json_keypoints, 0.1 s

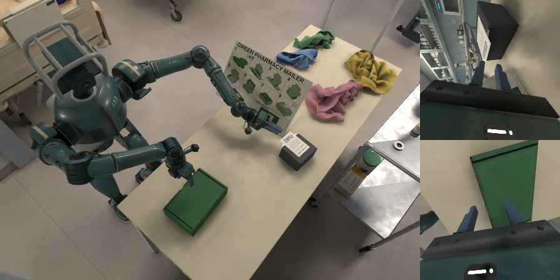R 509 28 123, 21 0 -98, 98 0 21, 58. L 670 490 80, 90 28 -34, -37 7 -93, 24. Base. Camera 903 -315 1248, -33 42 -85, 79 62 0
{"right": {"points": [483.3, 28.0, 240.0, 470.6, 28.5, 114.4, 547.0, 28.1, 131.1]}, "left": {"points": [561.8, 456.8, 121.6, 661.4, 491.3, 60.3, 677.7, 488.4, 100.7]}, "base": [0.0, 0.0, 0.000]}

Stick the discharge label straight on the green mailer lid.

{"right": {"points": [483.1, 28.1, 240.2, 470.4, 28.6, 114.6, 546.8, 28.2, 131.2]}, "left": {"points": [564.4, 456.6, 120.5, 664.1, 491.1, 59.2, 680.3, 488.4, 99.7]}, "base": [0.0, 0.1, 0.000]}
